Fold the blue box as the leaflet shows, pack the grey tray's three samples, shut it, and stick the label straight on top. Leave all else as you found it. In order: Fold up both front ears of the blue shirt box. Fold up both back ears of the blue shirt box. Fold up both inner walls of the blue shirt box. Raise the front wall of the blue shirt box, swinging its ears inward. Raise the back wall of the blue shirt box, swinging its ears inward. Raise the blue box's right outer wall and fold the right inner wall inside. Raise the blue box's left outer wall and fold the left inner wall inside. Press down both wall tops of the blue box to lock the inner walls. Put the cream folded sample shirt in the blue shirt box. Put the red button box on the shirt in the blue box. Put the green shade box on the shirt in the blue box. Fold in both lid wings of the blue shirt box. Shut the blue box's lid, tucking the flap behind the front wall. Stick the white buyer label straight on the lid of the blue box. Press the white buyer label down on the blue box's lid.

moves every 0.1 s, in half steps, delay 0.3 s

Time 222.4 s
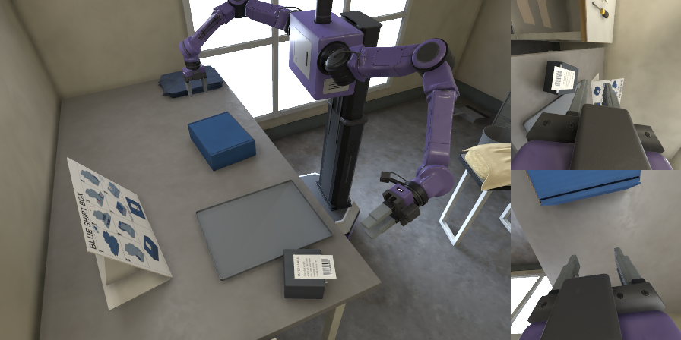C541 R425680601500600500412500452067e477601662 L562660376418536456459409502030e620592468

L488666500501502506500
L482672499500500510500
L461654502500500514500
L441628505501498516500
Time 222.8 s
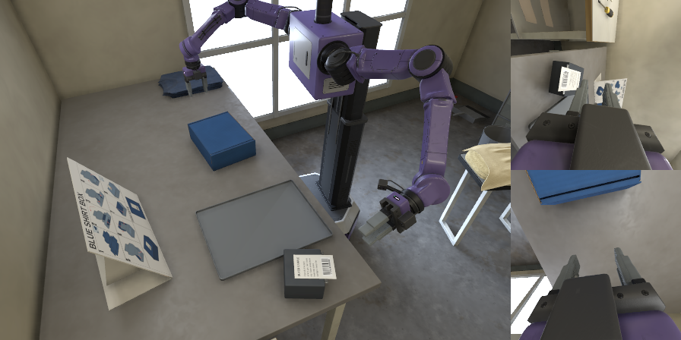C541 R425680601500600500412500452067e477601662 L561674376417535457460408501030e615600461

L426588504499500516500
L424554504500498514500
L437528502
L451514502
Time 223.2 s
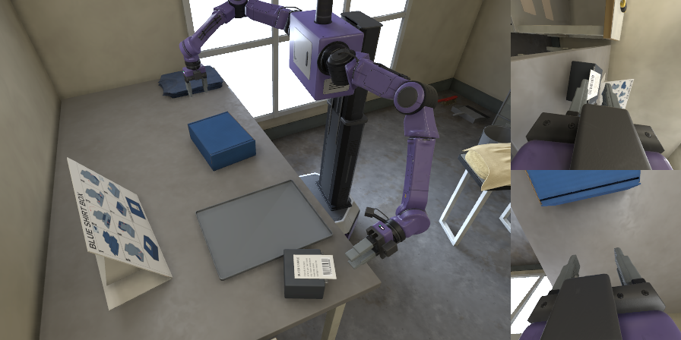C541 R425680601500600500412500452067e477601662 L553698376414527457469405501030e605617452

L471504501
L486500502
hold
hold
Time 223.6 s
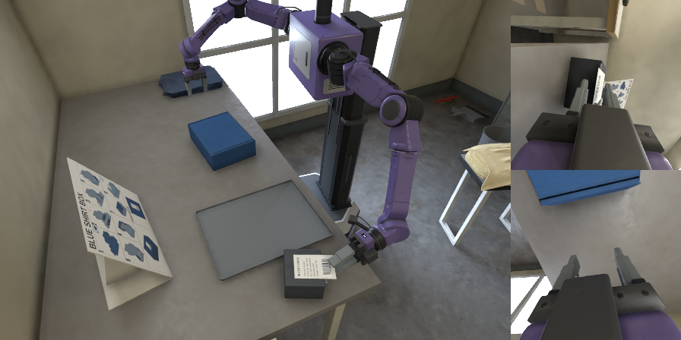C541 R425680601500600500412500452067e477601662 L544701376413524457473404501030e599621449

hold
L500496500500500500470
L500494500
L500492500
L502500500
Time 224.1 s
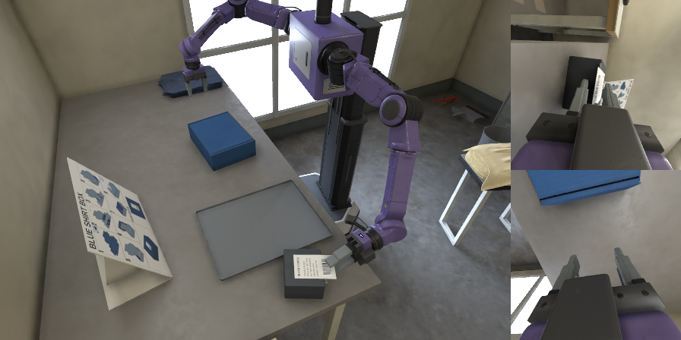C541 R425680601500600500412500452067e477601662 L544701376413524457473404501029e599620449

L508500499
L518492499
L537476498
L553454498
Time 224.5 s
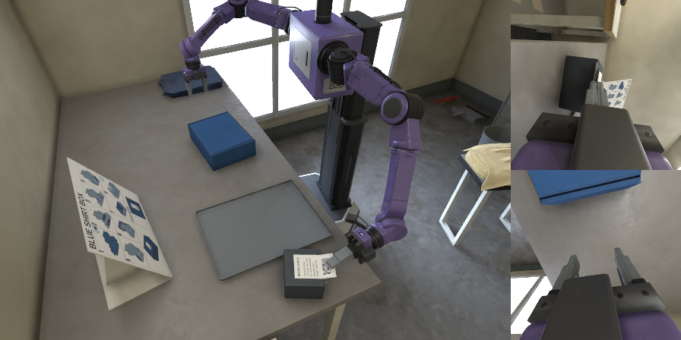C541 R425680601500600500412500452067e477601662 L543700376413523456474404501000e600620450

L571426497
L578408496
L559424497
L531456499
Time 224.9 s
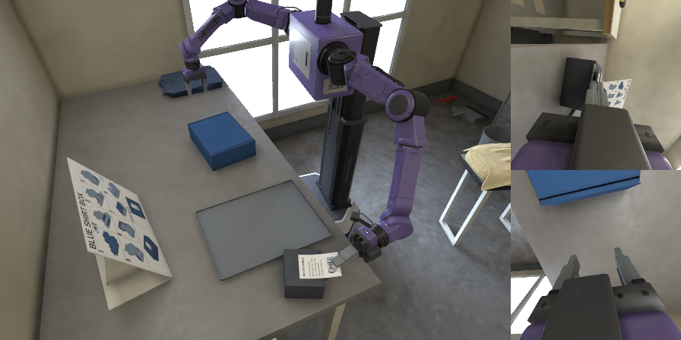C541 R425680600500600500412500452067e477601662 L549695376413524456473404501000e607616453

hold
hold
hold
hold
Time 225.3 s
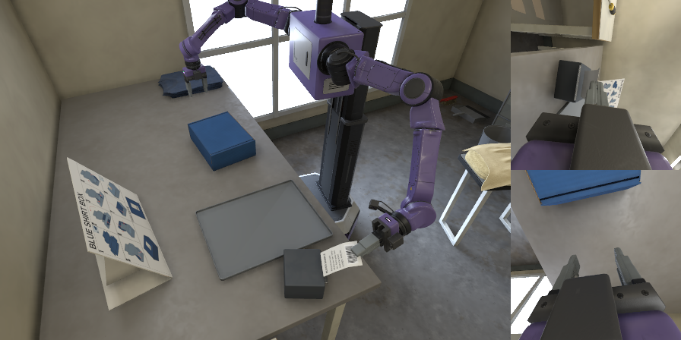C541 R425680601500600500412500452067e477601662 L559684376413524456472404501000e612610457

L502498502
L494486527500498502500e527488521
L478464571498494502500e560458554
L453444612498490502500e584446582
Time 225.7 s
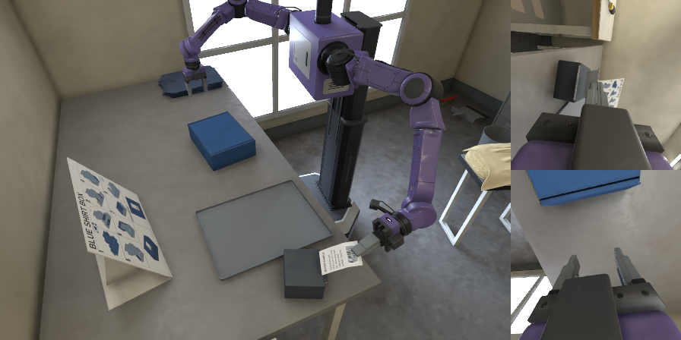C541 R425680601500600500412500452067e477601662 L559684376413524457473404501000e612610457

L431438637498488500500
L411448639498486498500
L393464633499486496500e559504572
L383480623501488494500e537526545
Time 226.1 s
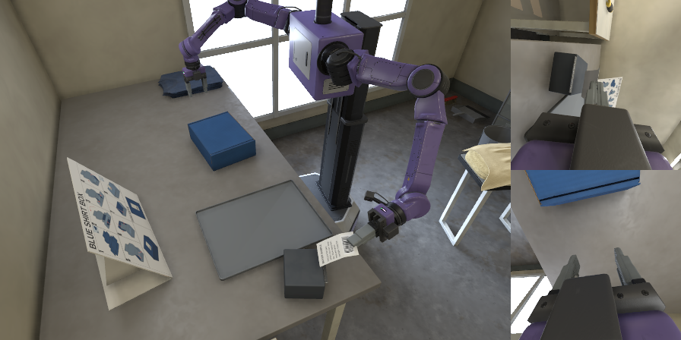C541 R425680600500600500412500452067e476601662 L554679387415523453473404501000e624603468

L380488616503490492500e511518510
L380492614503490492500e478498470
L378492614503488492500e446484434
L376496616501492496500e425494413
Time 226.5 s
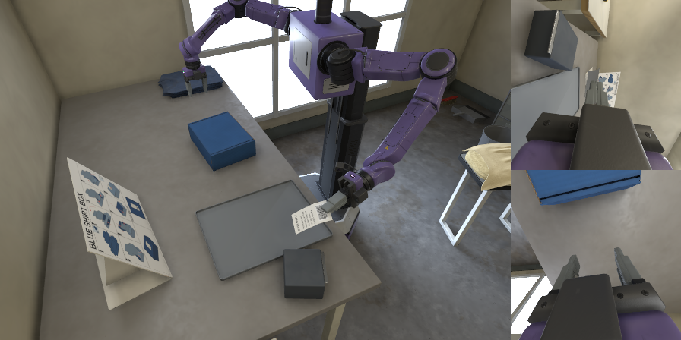C541 R425680601500600500412500452067e476601662 L537672409420525445471404499000e631605478

L372496617494502509500
L377492610487504520500
L394488594480490521500e395596410
Re500504500 L413488577477472515500e361598411
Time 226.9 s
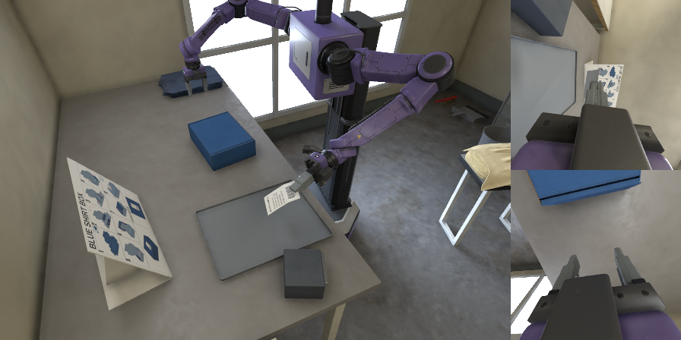C541 R425680601500600500412500452067e477600662 L513671430423526441470405497000e621604465

L419492572486460500500
L412500581506458477500
L402506602524468461500e265504452
L393508622535488461500
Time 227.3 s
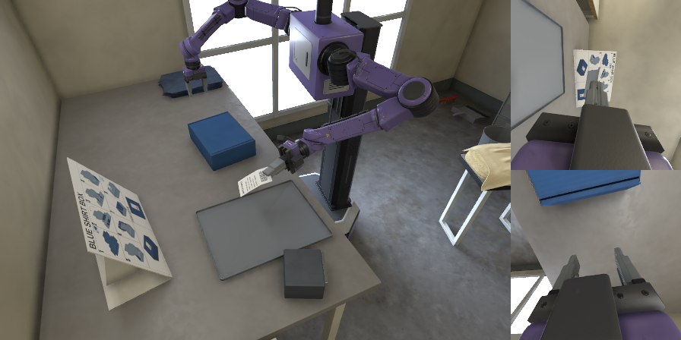C541 R425680600500600500412500452067e477601662 L498669444426512434479402505000e600619450

L393504637531502471500
L398502642521502481500
L409500649512496486500
L422500656508492487500
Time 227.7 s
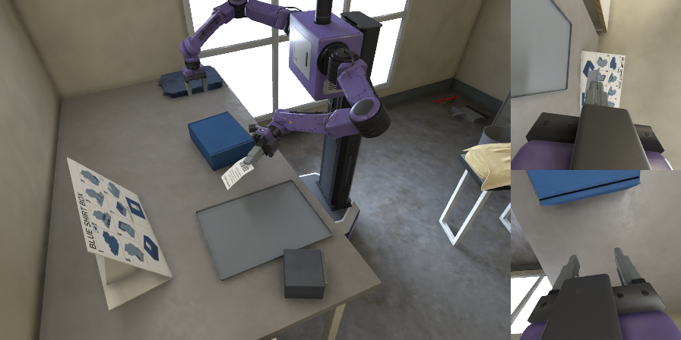C541 R425680600500600500412500452067e477601662 L481670460441533426462408489000e563619445

L437502664507490485500e319484615
L452502671508490485500
L466504673508490485500
R502498500 L472504674508490485500e383480657
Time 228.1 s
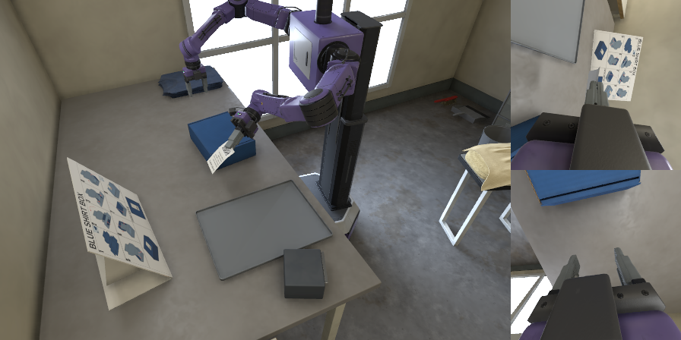C541 R425680600500600500412500452067e477601662 L466670485446544428454413481000e528614458

L472506674507490485500e405474663
L472506674507490485500e423480674
L470510675508492485500e444500669
L466512673508496487500
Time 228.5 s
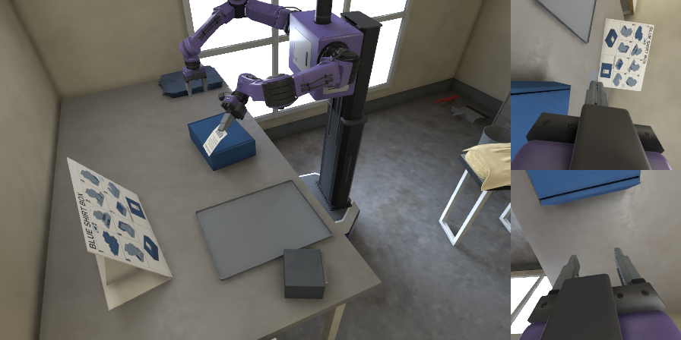C541 R425680601500600500412500452067e476600662 L459671513455551427448418475000e507611483

L469514651508500489500
L480512598505502493500
hold
hold
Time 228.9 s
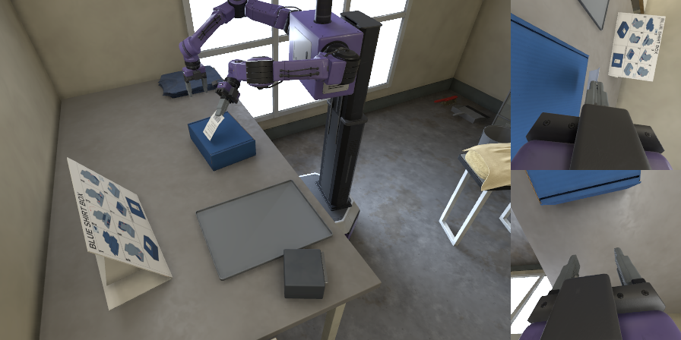C541 R425680601500600500412500452067e476600662 L454672543464557426443424469000e499612512

hold
L498500498
hold
L500506502
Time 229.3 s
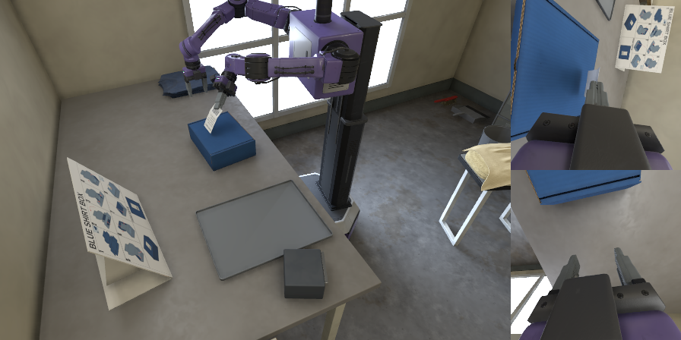C541 R425680601500600500412500452067e476600662 L452674552465559427441426468000e499614517

L500522500
L506536501
L517544507
L528546515
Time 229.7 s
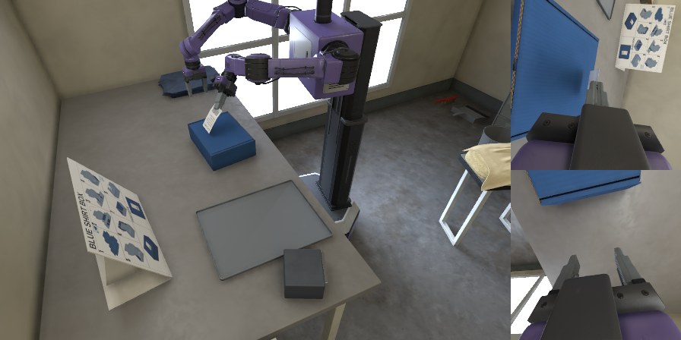C541 R425680601500600500412500452067e476600662 L452674552465559428441426468000e499615517

L533548520
L532548517
L524548512
L517546509
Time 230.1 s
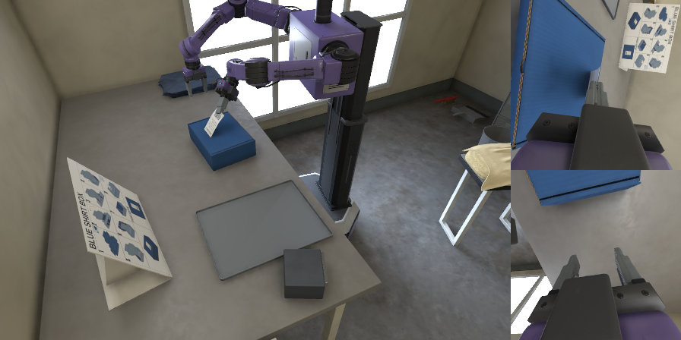C541 R425680601500600500412500452067e476600662 L455681553465559428441426468000e499619519

L511544506
L508536503
L504522501
hold
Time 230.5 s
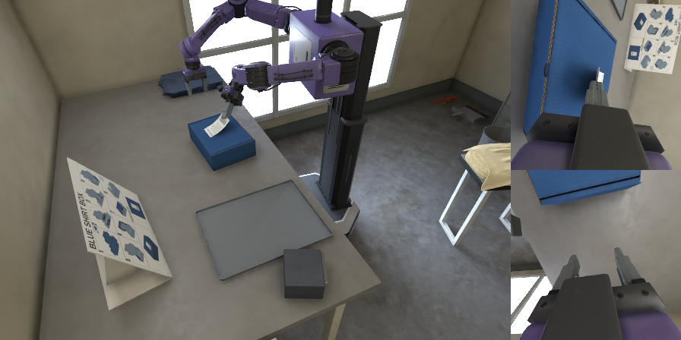C541 R425680601500600500412500452067e476600662 L459690555465559428441426468000e499625521

hold
L500500500
hold
L500500500500500500515
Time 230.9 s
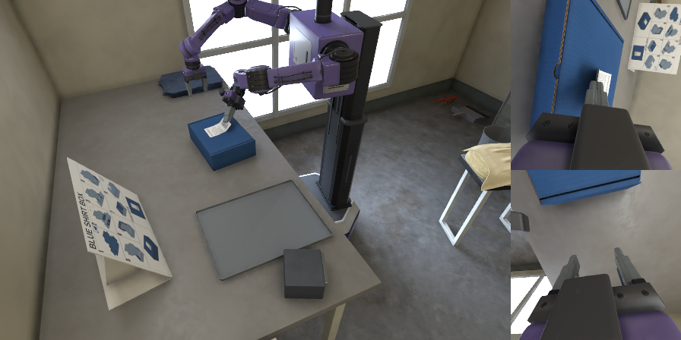C541 R425680601500600500412500452067e476600662 L460693556465559428441426468000e499627521

hold
hold
hold
L504498501
L511498498
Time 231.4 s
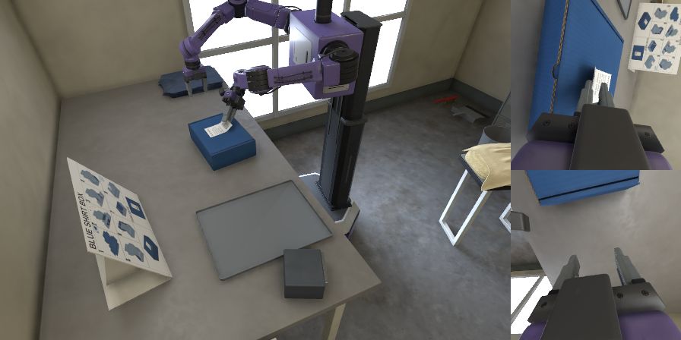C541 R425680601500600500412500452067e476600662 L459693556465559428441426468015e499627521

L522496491
L540494478
R508502485 L553486460500504500500
R528506454 L556470430500514500500
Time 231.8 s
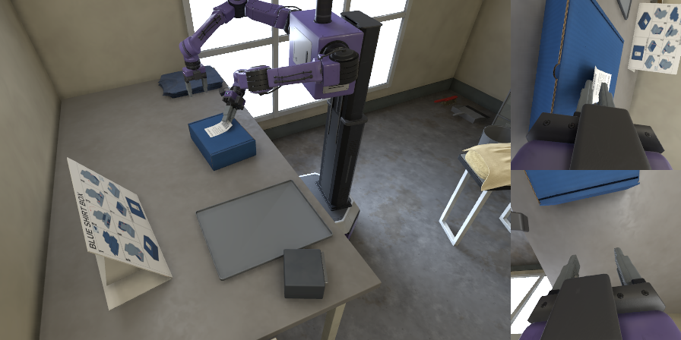C541 R425680601500600500412500452067e476600662 L460693556465559428441426468015e499626521

R547512421e487496457 L545456398500528500500
R559516398e483498443 L530446367500542500500
R568520381e481502428 L511444348498552500500e553432308
R577524363e480502410 L485444331498556500500
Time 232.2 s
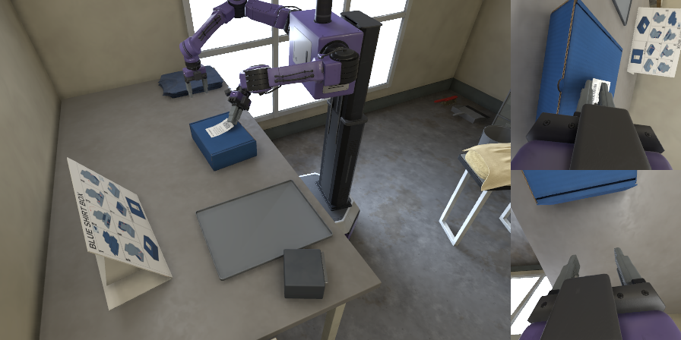C541 R427681597500600500412500452067e476600659 L468690548461559430440426471015e499620508

R585536350500500498500e480508385 L471448329498556500500
R586550344e485520370 L476454334500548500500
R578560359e492530377 L490464361500538500500
R560564392e498536402 L498478413
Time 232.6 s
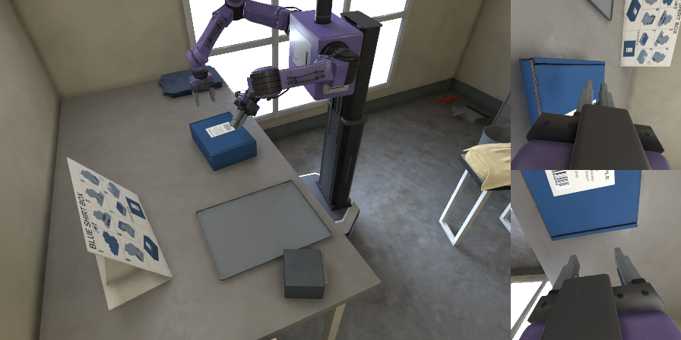C541 R438684577500600500412500452067e472600645 L469681523442559444434426490015e513611474

R537558433e500534435 L500488462
R517546470e500528464
R503534492
hold
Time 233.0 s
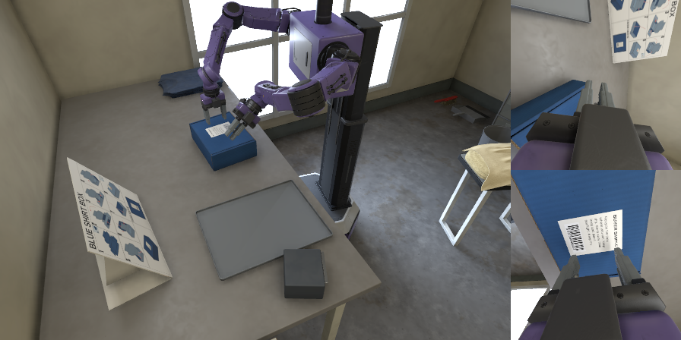C541 R451694554501600501412501452067e471605627 L467675501432560458433426503015e536610454

hold
R500504500
L498500500
hold
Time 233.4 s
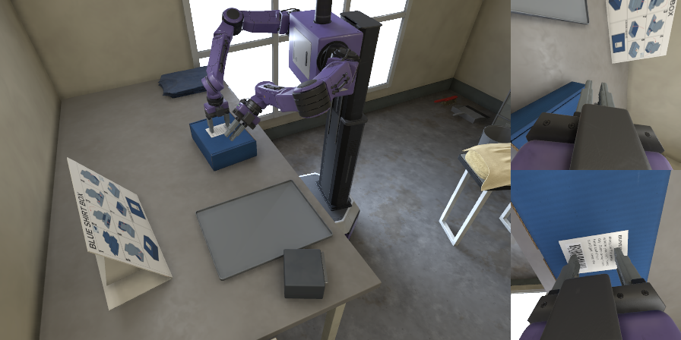C541 R452699552500600500412500452067e471607625 L467675501432559457433426504015e536610454

hold
hold
hold
hold
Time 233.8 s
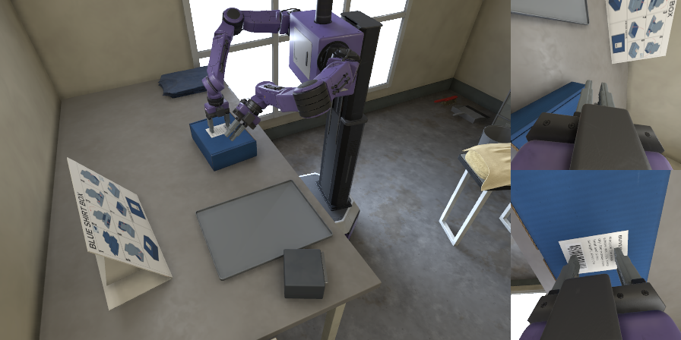C541 R452699552500600500412500452067e471607625 L467675501432559457433426504015e535610454

L498500498
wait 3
R500492500500500500460 L498502500500500500540
R500482500500500500460 L498502500500500500540
R498478500500500500460 L498500500500500500540
R500482502500500498479 L500500500500500500540
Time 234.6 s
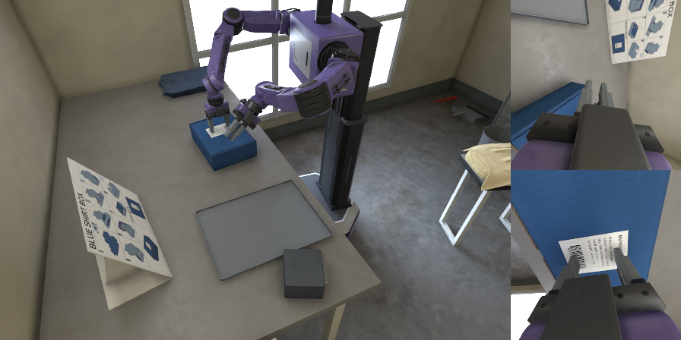C541 R452699552500600500412500452067e471607625 L467675501432559457433426504015e536610454

R500492502 L502498500500500500537
R500502502
R498516500 L500500500
R500524500
